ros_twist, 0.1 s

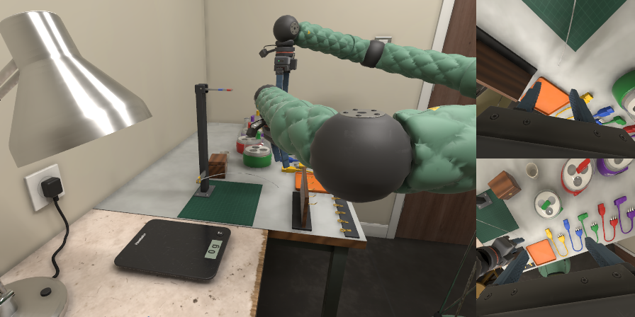R 806 -211 1058, 0 0 -100, 0 -100 0, 110. L 758 -22 855, -23 -12 -97, 58 -81 -4, 55. Camera 615 799 1171, 32 -88 -35, -94 -34 0

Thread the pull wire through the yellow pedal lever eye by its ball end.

right_twist: {linear: {x: 0.000, y: 0.000, z: 0.000}, angular: {x: 0.00, y: 0.00, z: 0.00}}
right_gripper: {position: 0.110}
left_twist: {linear: {x: 0.000, y: -0.003, z: 0.018}, angular: {x: 0.00, y: 0.00, z: 0.00}}
left_gripper: {position: 0.055}
